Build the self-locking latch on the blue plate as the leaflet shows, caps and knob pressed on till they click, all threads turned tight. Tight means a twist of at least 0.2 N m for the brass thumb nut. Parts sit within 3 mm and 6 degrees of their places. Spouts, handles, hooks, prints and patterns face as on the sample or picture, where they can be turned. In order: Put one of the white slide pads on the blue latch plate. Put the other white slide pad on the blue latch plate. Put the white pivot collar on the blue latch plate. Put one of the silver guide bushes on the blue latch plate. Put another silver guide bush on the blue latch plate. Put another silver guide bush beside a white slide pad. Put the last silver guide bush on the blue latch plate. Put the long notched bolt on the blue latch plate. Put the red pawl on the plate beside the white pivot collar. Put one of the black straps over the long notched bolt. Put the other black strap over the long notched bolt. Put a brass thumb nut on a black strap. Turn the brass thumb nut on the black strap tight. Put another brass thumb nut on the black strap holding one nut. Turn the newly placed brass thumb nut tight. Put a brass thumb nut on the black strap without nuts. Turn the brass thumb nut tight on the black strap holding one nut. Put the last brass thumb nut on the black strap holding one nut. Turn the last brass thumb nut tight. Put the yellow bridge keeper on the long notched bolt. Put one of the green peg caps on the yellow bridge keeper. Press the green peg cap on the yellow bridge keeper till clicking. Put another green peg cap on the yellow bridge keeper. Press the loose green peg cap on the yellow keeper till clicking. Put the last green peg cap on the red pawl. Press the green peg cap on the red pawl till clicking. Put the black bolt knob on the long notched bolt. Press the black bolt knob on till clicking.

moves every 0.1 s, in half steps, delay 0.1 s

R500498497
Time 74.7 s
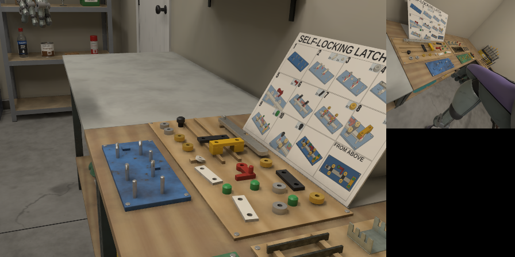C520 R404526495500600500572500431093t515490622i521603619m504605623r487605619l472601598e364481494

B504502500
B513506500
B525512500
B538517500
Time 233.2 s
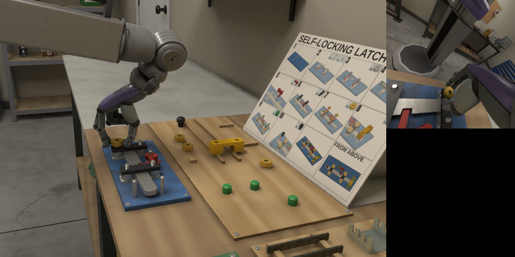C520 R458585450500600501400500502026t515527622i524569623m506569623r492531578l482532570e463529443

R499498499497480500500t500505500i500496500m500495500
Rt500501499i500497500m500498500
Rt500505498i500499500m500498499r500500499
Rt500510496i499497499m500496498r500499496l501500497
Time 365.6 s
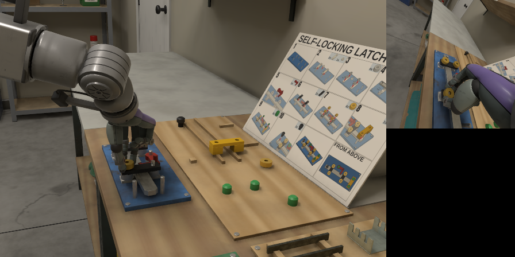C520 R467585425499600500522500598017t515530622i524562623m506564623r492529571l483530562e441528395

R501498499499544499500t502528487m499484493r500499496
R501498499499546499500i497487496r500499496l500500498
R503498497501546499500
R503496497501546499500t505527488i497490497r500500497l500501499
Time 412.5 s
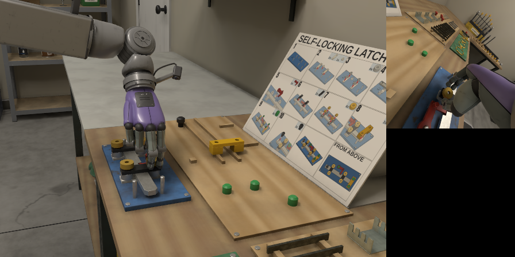C520 R480584429499600500546501411029t515525622i524570623m506570623r491531577l482533569e440528440

R496496499501380499500l500500501
R496498499501380499500
R496500499501386499500
R499498499503392497500
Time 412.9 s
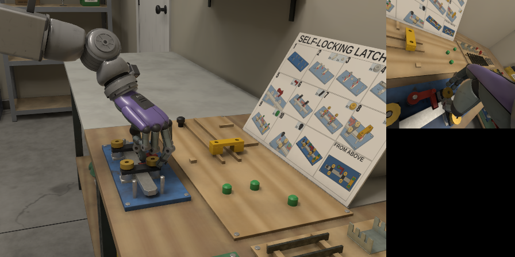C520 R480584429498600499596502471029t515525622i524570623m506570623r491531579l482532570e430527423

R500498497503398497500
R500498497503400497500
R500498497503402500500
R500498497503398500500
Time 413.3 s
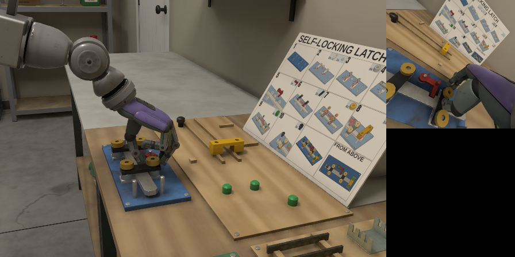C520 R480585429499600498592501539029t515525622i524570623m506570623r491531579l482532570e433527409

R500498497503390500500
R500498497504390498500
R500498497504398501500
R499498499504420501500t500503500i500496500m500497500
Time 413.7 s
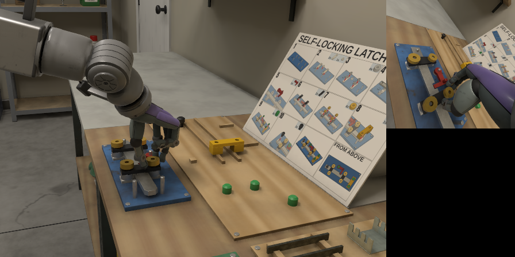C520 R480585429500600498552501585029t515525622i524570623m506570623r491531579l482532570e444528401

R500498500501444501500t500505500i500494500m500495500
R499498499501468501500i500494500m500495500
Rt500504500i500493499m500495500
Rt501500500i500498500m500499500
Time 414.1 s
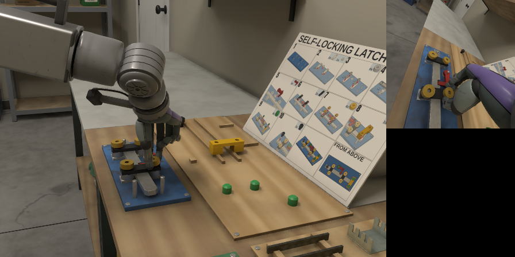C520 R480585429501600500512500599021t515529622i524565623m506566623r491531579l482532570e455528398

Rt501511497i499494499m500494498r500500497l501500499
R499498499t503522491i498489497m500488494r500499496l501499496
Rt504529487i497485496m499484493l502499496
R499498499500504500500r500499496l502499496
R499496499500512500500t502520492i498489497m499487495r500499496l502500496
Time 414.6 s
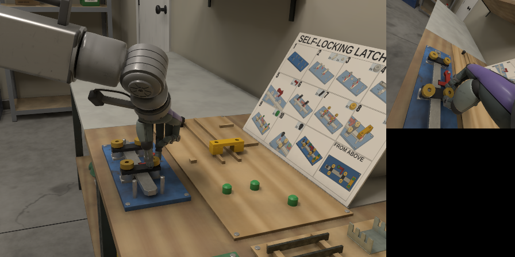C520 R480585429500600500512500599017t515532621i524562623m506565623r492530575l483531567e456528398

R499496499500524500500t502520492i498488497r500499496l501499496
R500496500500532500500t503523490i498486496m500485494r500499496l501499496
R500498500500540500500t504526488i498485496m500484493r500499496l500499496
R500498500500544500500t506528488i497485496m500483493r500499496
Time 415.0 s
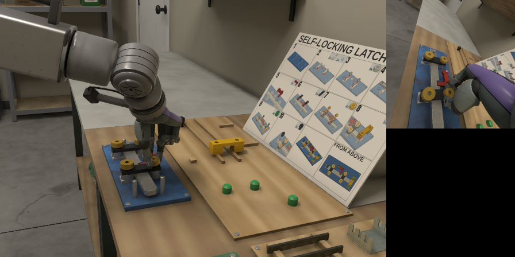C520 R480585429499600500531500595016t512531621i525561623m506565623r492529571l484530561e450528399

R499498499500546497500t507528487r500499496l500500498
R499496499499544499500i496487496r500499496l500501498
R501496499499544499500
R501498499500544500500t511528487i497488496r500500496l500501498
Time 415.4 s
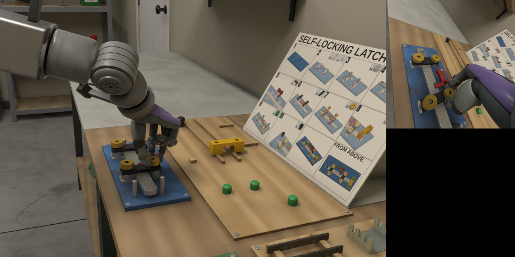C520 R479585429499600500554501584016t509532621i524560622m507565623r492528567l483531558e444528400

R500496497501544499500
R501496496501540499500t513527488i497489497
R503496497499532499500t514526489i497490497r500501498
R501496496499522499500t514524490i497491497m498484493r500501498
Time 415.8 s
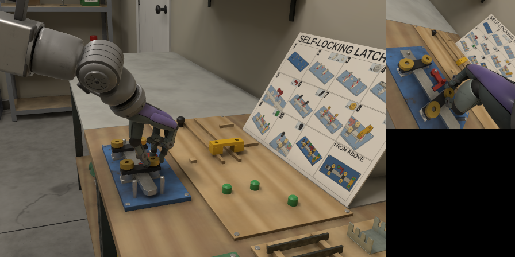C520 R479585429500600501575500566016t509532621i525559622m507566623r492528565l483531556e438528403

Rt515522491i497492498m498485494
R501498496t515521491m498486494
Rt515521492
hold
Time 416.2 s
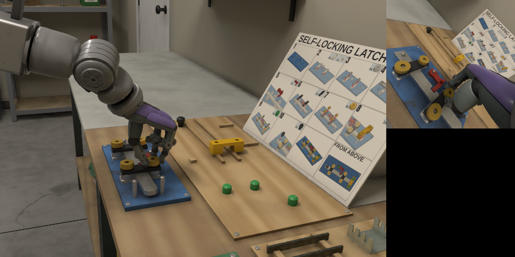C520 R479585429500600500579500562016t511531621i525560622m506565623r492529564l483531556e436528405

Rt515524490i497490497m500485494
R501496496t508513496i498495499m500493497
Rt499500500i500499500m500501500r500500501
R500494497t499499500i499500500r500500501
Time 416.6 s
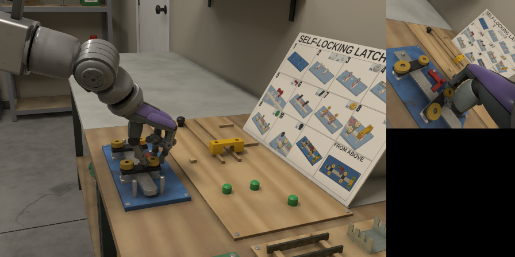C520 R479585429500600500579500562018t511531622i525561623m506566623r492529564l483531556e436528405

Rt500499500i500501500r500500499
R501494496500502500500t501499500m500500499r500500499
R501494496i499501500m500501500
R500490497t501496500i499504501m500505500r500500501
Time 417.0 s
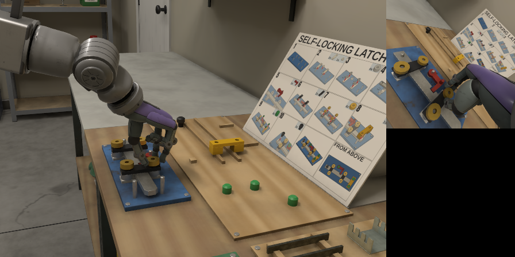C520 R480584429500600500579500561021t510529622i526563623m506567623r492529564l483531556e436527405

R499484499t502494500i499510500m500507500r500500505l500500502
R492476506500498500500t503497500i498507499m500503500r500499505l500499506
R481468517500492500500t503496500i499506499m500504500r499502509l500500506
R463470533500484500500i499502499r499502508l499501507
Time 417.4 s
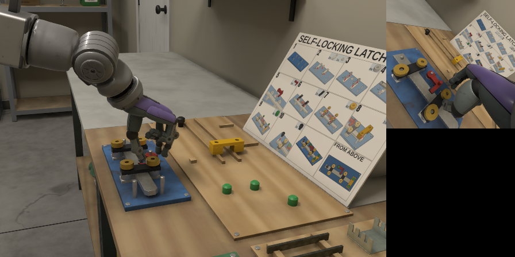C520 R478580430500600500578500562032t513524622i524571623m506573623r492529570l483531561e435524406

R445478552500478500500m500502500r499502505l499501506
R430490565500472500500t501499500m500499500r500501504l499501507
R424500571500470500500m500498500
R430512565500472500500r500501502l500501504
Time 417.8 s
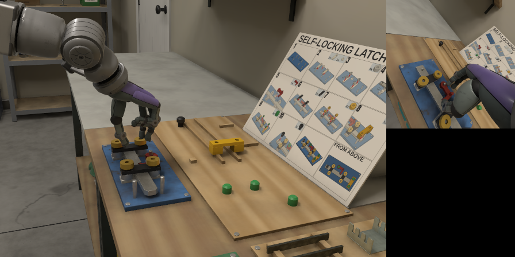C520 R468578440500600499569500573036t514523622i524573623m506574623r492531576l482532568e429521411

R445526552501478501500
R461532535501484501500
R479528516
R492518506501496501500
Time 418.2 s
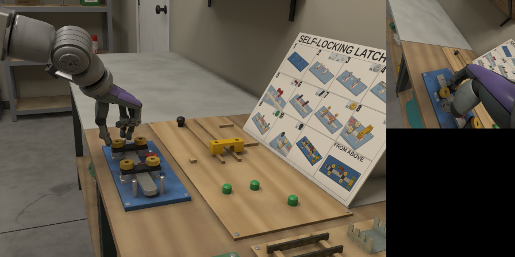C520 R458583450500600499558501582035t515523622i524573623m506573623r492532578l482532570e422525417

hold
hold
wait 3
R499500499t500503500i500498500m500496500
R500500500t500506500i500495500m500493500
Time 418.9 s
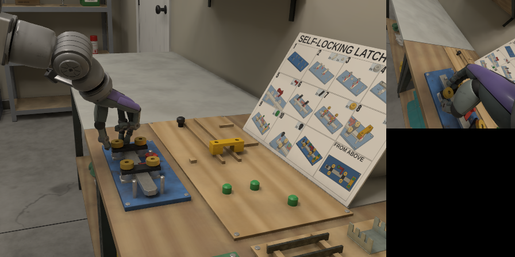C520 R458584450500600500557500582035t515523622i524573623m506573623r491532578l482532570e422527418

Rt500510500i500491500m500490500
Rt500510500i500490500m500494500
Rt500503500i500495500m500499500
Rt500498500i500496500
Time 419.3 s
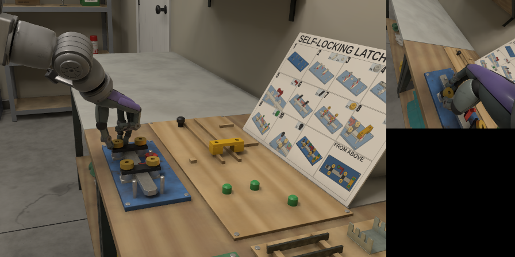C520 R458584450500600500557500582020t515530622i524564623m506566624r491532578l482532570e422527418

Rt501506498m500494498
Rt502518494i499492498m500488496r500499496l501499497
Rt503527489i498487496m499484494l502499496
R499498499501502499500t502521492i498490497m499487495r500499496
R499498499501506499500t502521492i498490498m499487495r500499496l502500496
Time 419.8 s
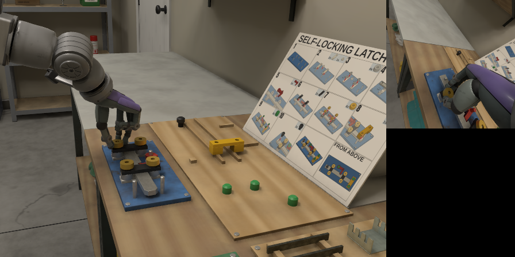C520 R458585450500600500557500582017t515531622i524562623m505565623r492531575l483531567e422527418

R499498499500514500500t502522491r500499496l501499496
R499498499500524500500i498489497m500486494r500499496
R499498499500532500500t503523491r500499496l501499496
R499498499499536499500t504525490i498488497m500485494r500499496l501500496
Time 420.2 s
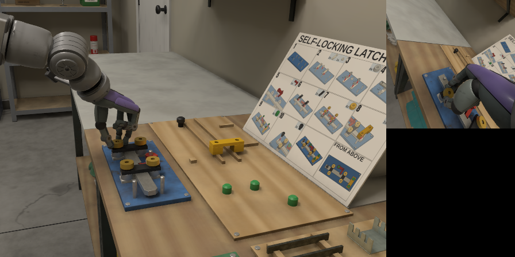C520 R458585451500600500568500573017t513531622i524562623m506565623r492530571l483530562e419527419

R500498497499538499500t506527488i498487496m500483493r500499496
R500498497500540500500t508528487m500482492r500499496l500500498
R500498497500538500500t509528487i497487496r500500496l500500498
R500498497500536500500r500500496
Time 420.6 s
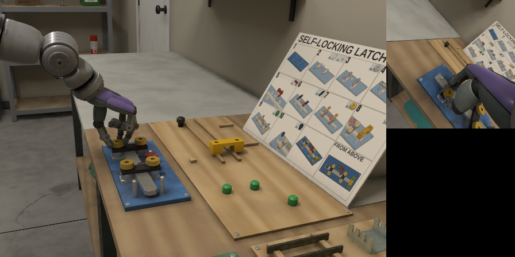C520 R458585451500600500584500554016t510532621i525560622m507565623r492528567l483530558e414527423

R500498497499530499500
R501498496500522500500t513528487m498481491r500500497l500501500
R501498496500514500500
Rt516528487m497480491
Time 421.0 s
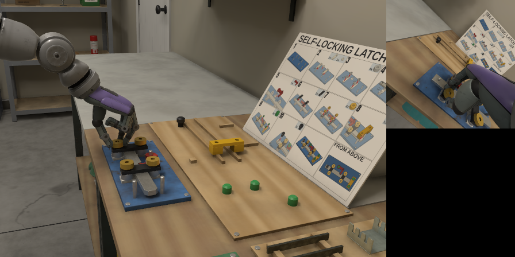C520 R458585451500600500591500541015t507532621i525560622m508566623r492529565l483531557e412527426

hold
Rt518529486
hold
Rt514522491i497491497m500486494
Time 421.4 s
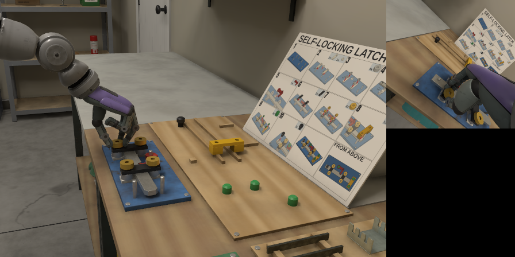C520 R458585451500600500592500540015t508532621i525560622m505565623r492529564l483531557e412527426

Rt504508498i499497499m500495498r500500499
R501496496t499500500i500499500m500501500r500500501
Rt499499500i500501500r499500500
R501494496m500501500r500500499
Rt500500499i499500500m500501500r500500499
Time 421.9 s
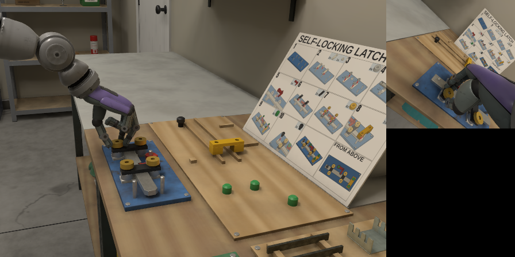C520 R458584451500600500592500539019t508530622i526562623m505566624r492529565l483531557e412526426

R500494497t500498500i499501500m500503500
R499486499t502493500i499506500m500506500r500500503l500500504
R500478494t504497500i499504499m500501499r500501506l500499505
R509470479t504496500i499506499m501502499r499501506l500500504
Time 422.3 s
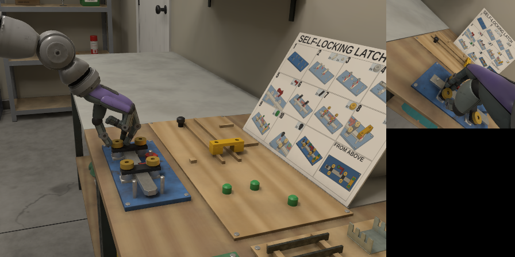C520 R458583450500600500592500539024t508528621i525565623m505569624r492529565l483531557e412525426

R523470458500502500500t504496500i499507500m501504499r499501506l500500506
R539476433t503495501r499501506l500500505
R550486415500504500500t503497501r500502506l500501507
R557494402500504500500m500501500r500501503l500501506
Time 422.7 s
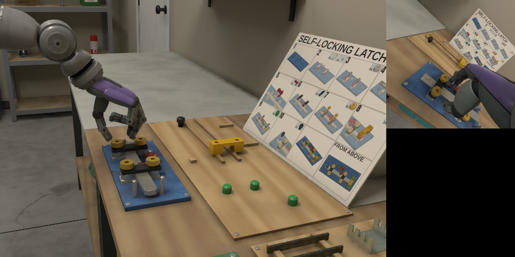C520 R462578444500600500592500538035t513523622i524573623m506574623r491530573l482531564e415521421

R556500401500506500500r500501502l500502504
R551504408r500500501l500501502
R545506424499504499500l500501502
R530508448
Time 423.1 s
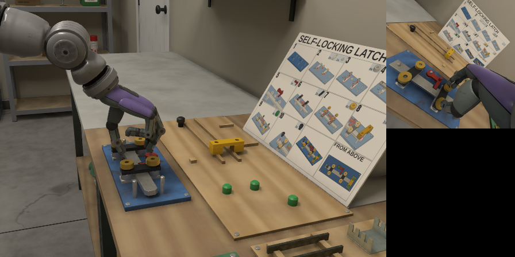C520 R473578425500600500593500536038t515521622i524574623m506575622r491531578l482532569e424521406

R516510468
hold
R501502496
hold
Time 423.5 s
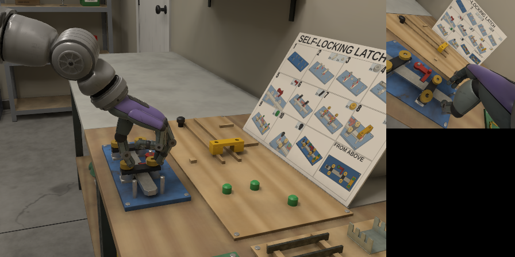C520 R478580418500600500594500535038t515521622i524574623m506575622r492531578l482532570e429523401

hold
hold
R499508499
R499520499
R499538499
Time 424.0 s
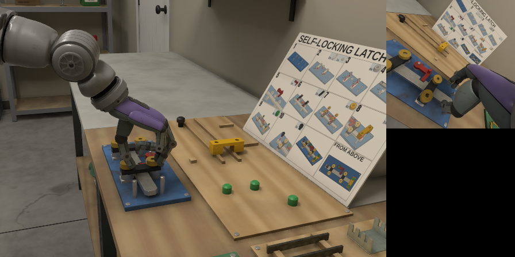C520 R478581418500600500594500535038t515521622i524574623m506575622r492531578l482532570e429524401

R499548499500502500500
R499546499
R497532500
R496516499
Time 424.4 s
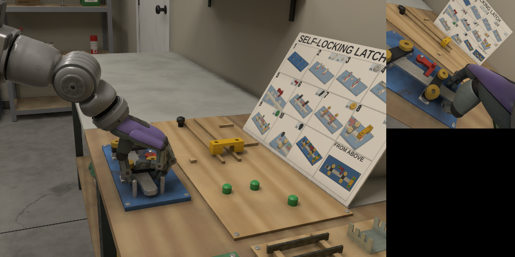C520 R478590418500600500594500534038t515521622i524574623m506575622r492531578l482532570e429532401

R491506497
R489500495
R489498495
R490496496
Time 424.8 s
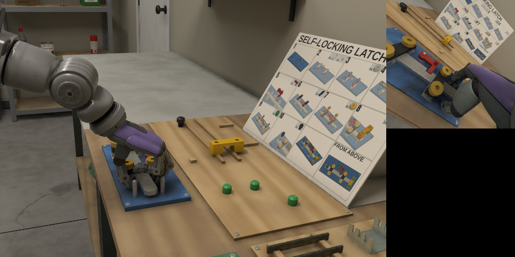C520 R476591417500600500594500534038t515521622i524574623m506575623r492531578l482532570e427532401

R490498496
Rm500499500
Ri500499500
R504498501m500498500
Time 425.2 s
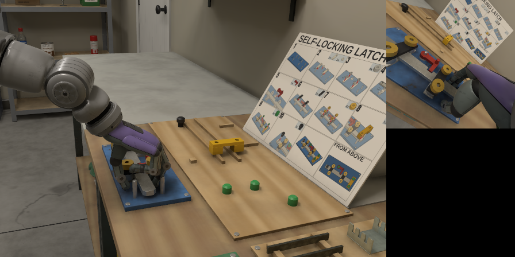C520 R475591417500600500594500534039t515521622i524575623m506575623r492531578l482532570e426532400

R510496504
R513490504
R510480504
R506460503
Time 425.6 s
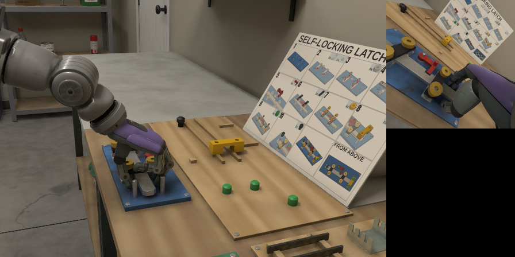C520 R477590417500600500594500534037t515521622i524574623m506574623r492531578l482532570e428532401

R503446500m500501500
R499448499
R499462499
R499480499
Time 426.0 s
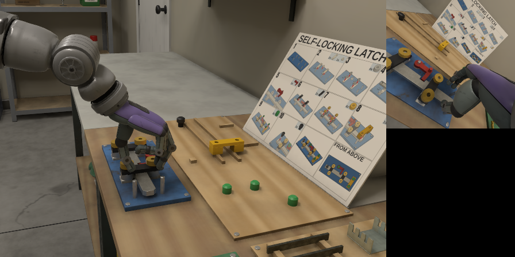C520 R478581418500600500594500534038t515521622i524574623m506574623r492531578l482532570e428524401

hold
hold
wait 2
R503492506t500496500i500503500m500503500
R512486514t500493500i500507500m500507500
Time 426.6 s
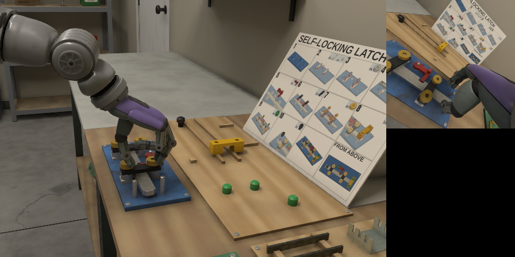C520 R478580418500600500594500534039t515521622i524574623m506575623r492531578l482532570e429523401

R529484530t500490500i500510500m500510500
R546488547t501489500i500511500m500511500
R562492565t501488500i500511500m500511500
R573496577t500488500i500511499m500511500
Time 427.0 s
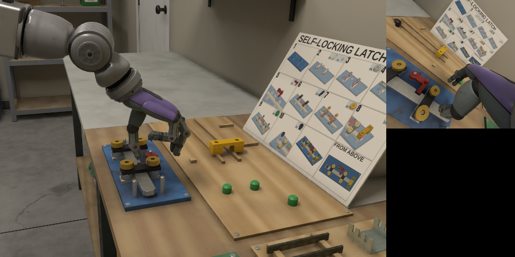C520 R484577425500600500594500534060t515510622i524585623m506586623r492531578l482532570e434522406

R580496584501502499500t500488500i500511498m500511500
R580496584m500508500
R580496587
R577498582
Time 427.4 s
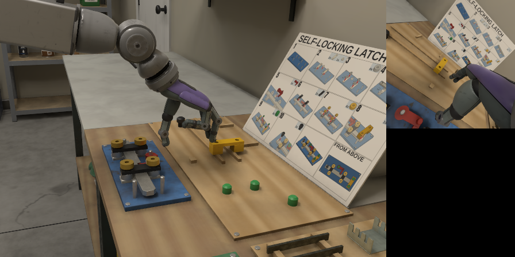C520 R502577443500600500594500533085t515497622i524597621m506598623r492531578l482532570e453522423

R568498573
R557498562
R541498544501502499500
R526498528
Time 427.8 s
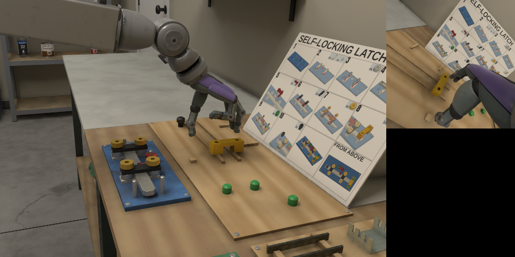C520 R513577455500600500594500533086t515497622i524598621m506598623r492531578l482532570e463522433

R510498512
hold
hold
hold
hold
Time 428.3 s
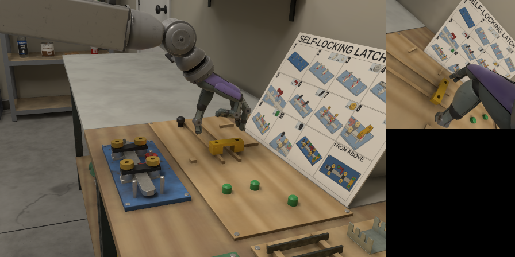C520 R515577458500600500595500532086t515497622i524598621m506598623r492531578l482532570e467523436

R507504504
R514514511
R520532516500498500500
R519546515
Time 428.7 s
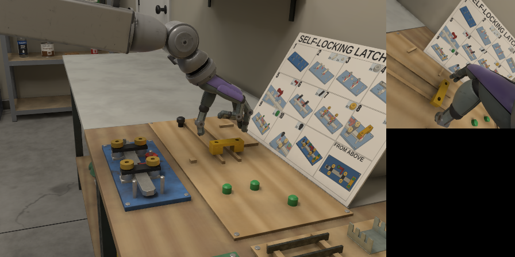C520 R517579459500600500595500532086t515497622i524598621m506598623r492531578l482532570e468524437

R513546510
R504536504i500498500m500498500
R499518499t500504499i500495501m500495500
Rt500507500i500492502m500491500
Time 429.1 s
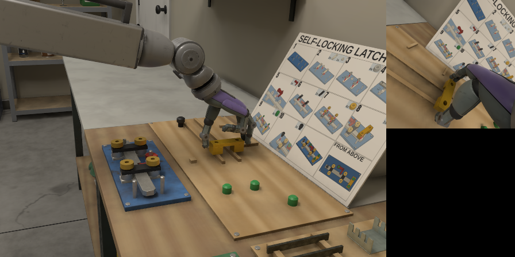C520 R520588461500600500594500533085t515497622i524597621m506598623r492531578l482532570e471531439

R499500499t500510500i500492502m500489500
Rt500509500m500495500
Rt500503500i499492501m499500500
Rt501510501i499491501m500498500r500499496l501499497
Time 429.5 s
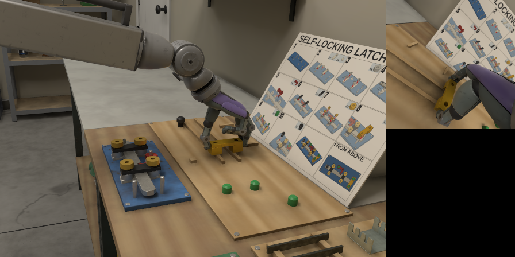C520 R520588461500600500594500533075t514501622i524591623m506591623r492531578l482532570e471532439

Rt501516500i499488501m500494500
Rt502517500i500490501r500499496l502499496
Rt502518500i500489501m500494500r500499496l502500496
Rr500499496l502500496
Rr500499496l501499496
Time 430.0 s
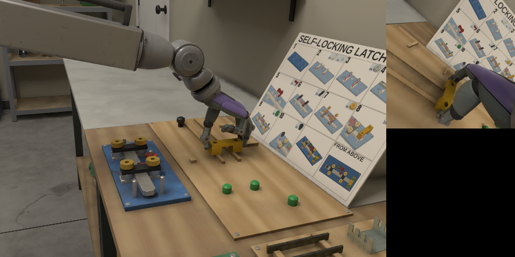C520 R520588461500600500594500533074t514501622i524590623m506590623r492530574l483531565e471532439

R499494499r500499496l501499496
R499484499
R497466497i499489501r500499496l500500497
R494446492
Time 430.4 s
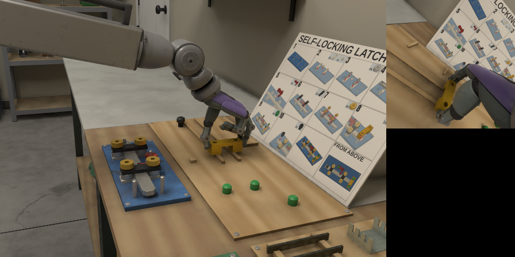C520 R520587461500600500594500533074t515501622i524590623m506590623r492529570l484530560e471530439

R481438476r500499496l500500498
R462442453
R444458431t502517500r500500497l500501498
R433476417
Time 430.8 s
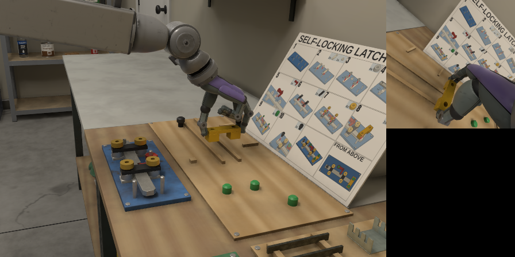C520 R516578457500600500594500533074t515501622i524590623m506590623r492528567l483530558e467523435

R428490410
R427496408499498501500t502518500r500501498
R427496406
R430498408
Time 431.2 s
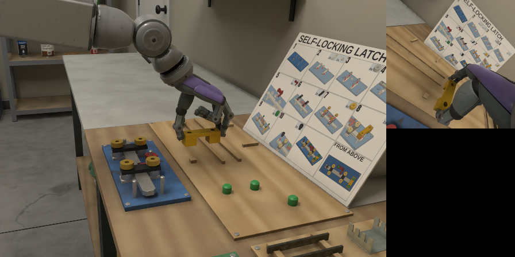C520 R503575440501600500594499533074t515501622i524590623m506590623r492528565l483531556e454520420

R428498407
R427500408
R433504417
R442508425
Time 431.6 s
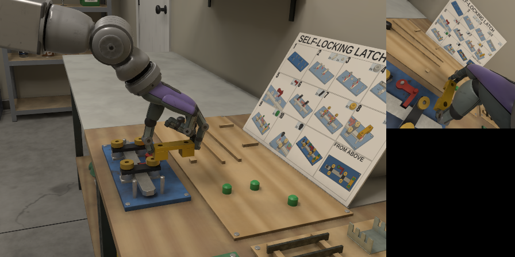C520 R489575422500600500594500534074t516501622i524590623m506590623r492529564l483531556e440520405

R458510446
R472514465
R485512483
R496506493500498500500
